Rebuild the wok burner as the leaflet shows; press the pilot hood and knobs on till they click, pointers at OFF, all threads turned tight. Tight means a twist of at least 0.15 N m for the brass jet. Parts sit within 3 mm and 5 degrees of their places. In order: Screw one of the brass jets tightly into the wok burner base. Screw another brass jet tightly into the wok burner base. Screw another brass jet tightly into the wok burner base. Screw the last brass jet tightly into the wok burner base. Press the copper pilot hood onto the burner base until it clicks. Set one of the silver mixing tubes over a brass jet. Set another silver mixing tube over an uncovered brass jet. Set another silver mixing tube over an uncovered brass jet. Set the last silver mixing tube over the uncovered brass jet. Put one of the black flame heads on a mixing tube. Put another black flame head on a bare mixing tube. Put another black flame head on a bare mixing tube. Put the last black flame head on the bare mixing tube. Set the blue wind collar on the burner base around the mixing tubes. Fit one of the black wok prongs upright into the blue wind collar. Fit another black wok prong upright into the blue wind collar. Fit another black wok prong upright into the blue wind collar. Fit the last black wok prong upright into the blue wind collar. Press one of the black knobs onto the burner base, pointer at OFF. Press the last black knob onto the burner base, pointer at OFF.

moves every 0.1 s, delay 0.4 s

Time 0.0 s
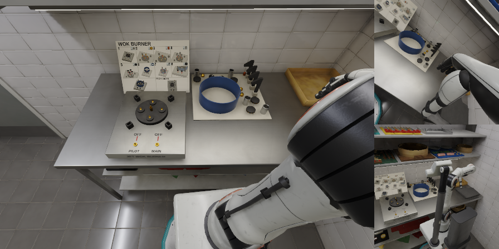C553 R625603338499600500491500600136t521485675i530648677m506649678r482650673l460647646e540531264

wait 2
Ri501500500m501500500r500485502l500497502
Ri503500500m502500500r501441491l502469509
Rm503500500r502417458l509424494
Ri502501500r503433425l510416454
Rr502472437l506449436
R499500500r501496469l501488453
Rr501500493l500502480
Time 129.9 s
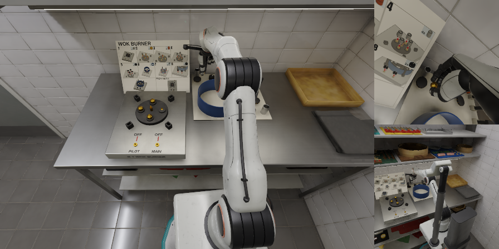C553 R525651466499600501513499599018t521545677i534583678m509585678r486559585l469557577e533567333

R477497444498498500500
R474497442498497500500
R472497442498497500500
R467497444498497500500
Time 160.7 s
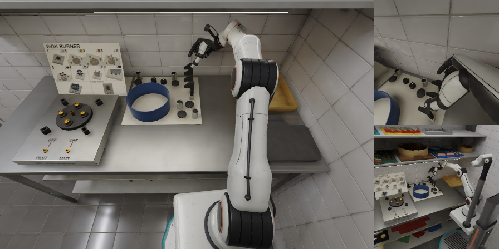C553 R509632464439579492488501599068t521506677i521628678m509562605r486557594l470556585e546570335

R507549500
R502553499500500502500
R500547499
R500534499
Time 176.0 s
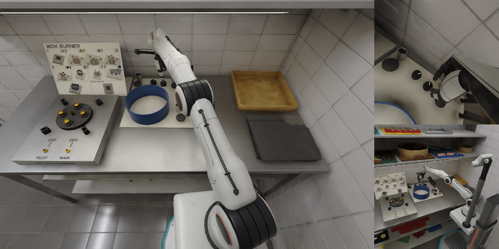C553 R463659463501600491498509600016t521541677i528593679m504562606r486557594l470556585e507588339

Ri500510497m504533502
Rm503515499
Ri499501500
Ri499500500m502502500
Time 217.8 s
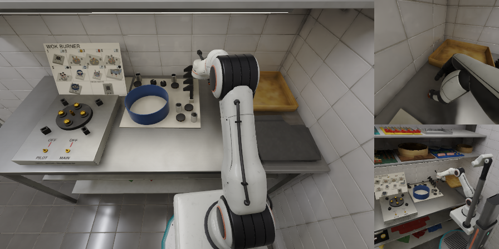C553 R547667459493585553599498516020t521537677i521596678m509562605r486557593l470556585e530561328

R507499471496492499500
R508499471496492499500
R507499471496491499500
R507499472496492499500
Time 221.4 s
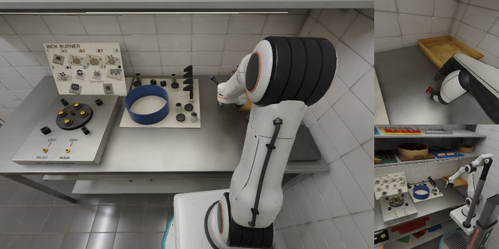C553 R557671416482593532585498553022t518536677i521596678m509562605r486557593l470556585e540540302

R500493498
R501487498
R501483498
R501483498
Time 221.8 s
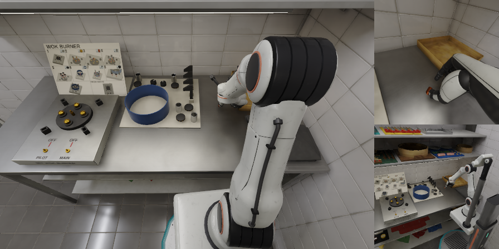C553 R558671416482593532585498553020t521538677i521596678m509562605r486557593l470556585e540540302

R501483498
R501486498
R501491498
hold
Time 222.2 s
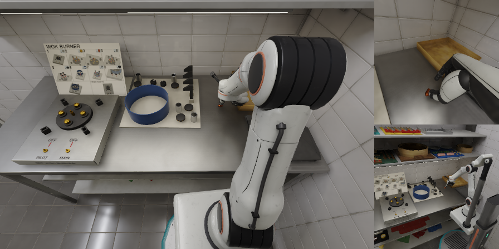C553 R558666415482593532585498553020t521538677i521596678m509562605r486557593l470556585e539539298

hold
hold
hold
hold
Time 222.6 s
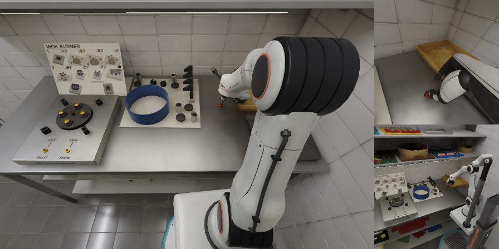C553 R558661415482593532585498553020t521538677i521596678m509562605r486557593l470556585e539537294

R500495499
R500490499
R500487500
R500488500
R500493499
R500497499
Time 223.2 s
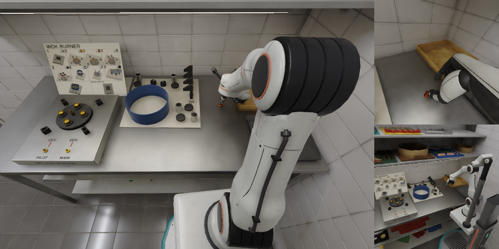C553 R558661415482593532585498553020t521538677i521596678m509562605r486557593l470556585e539537294

hold
hold
hold
Rt500494501i499507501
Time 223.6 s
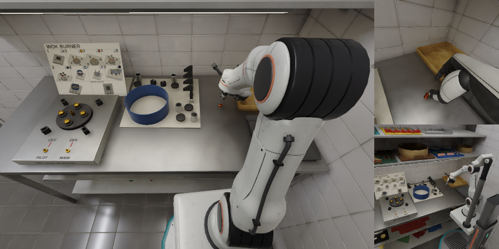C553 R558657415482593532585498553020t521538677i521596678m509562605r486557593l470556585e539536291

Rt500479503i499524503
Rt500465502i499536501
Rt500457497i500541496
Rt500468495i501527495
hold
Ri501503499
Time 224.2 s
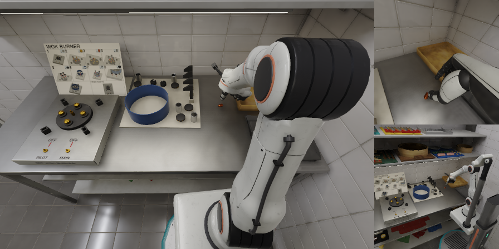C553 R558656415482593532585498553034t521529679i520606680m509562606r486557593l470556585e539536291

hold
Rt500502501i500497501
R500497499t500508502i500492501
R501494499t500512501i500489500
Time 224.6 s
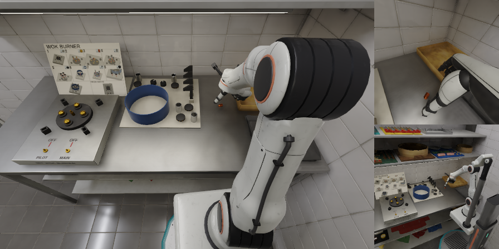C553 R558656415482593532585498553097t521486676i521646677m509562606r486557593l470556585e539536291

R501490499500501500500t500513501i500489500
R500489499500503500500i500490500
R498491499500506500500i500488500
R498494499499510500500t500503498i500489500
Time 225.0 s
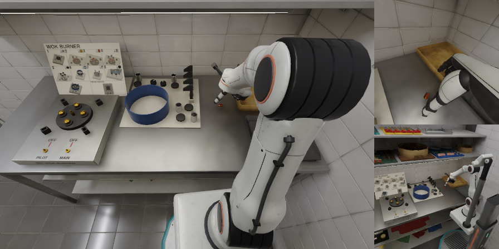C553 R558656415482593532585498553090t521489676i521638679m509562606r486557593l470556585e539536291

R498498500499514499500t500508499i500490500
R497500500499516499500t500510500i500489494
R497501500499517499500t500511500i500489488
R497501500499517499500t500511500i501489481
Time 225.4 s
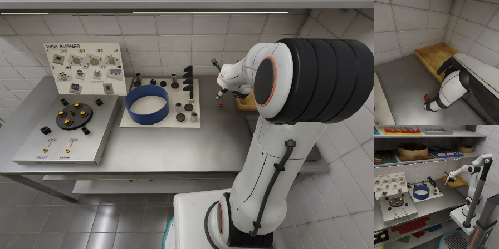C553 R558652415484593533588498547071t521501677i522623678m509562606r486557593l470556585e538535289

R497502500498518499500t500510498i502489485
R497502500498518500500t500509493i502489492
R497502500499518500500t501510485i502490498
R497502500499518500500t502510480i501494499
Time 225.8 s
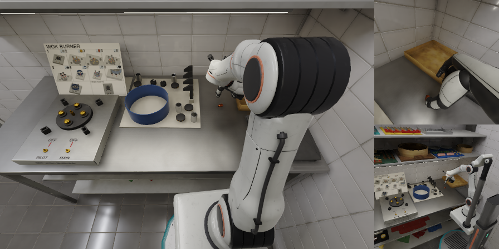C553 R557652415494594535597497525050t521513677i522607668m509562606r486557593l470556585e536537294

R497501500498517500500t501511486i500497500
R497501500498518500500t501510493
R497502500498518500500t501509499
R497502501498518500500t500497502
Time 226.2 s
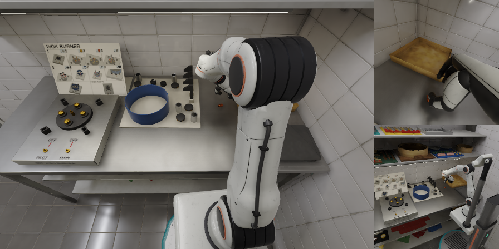C553 R556653415503594533600497497028t522528665i524593657m509562606r486557593l470556585e533540301

R497501501499518500500t500499499i501495498m500500498r500500499l500500498
R497501500499517500500t500501499i500500499m499500500r500500501l500499500
R498501500498517500500t500504498i500499499r500500501l500499500
R499501501498517500500t501504500i500502501m500500501l500500501
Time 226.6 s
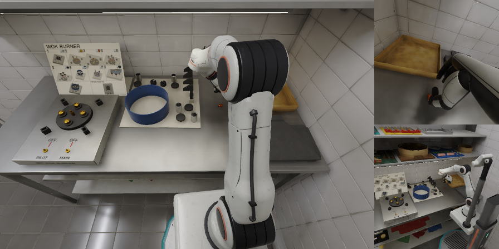C553 R555653415512595529596497471016t524540655i524592657m509562606r486557593l470556585e530546310

R499502501499516501500
R498502501499516501500
R498501500499516500500
R498501501499515500500
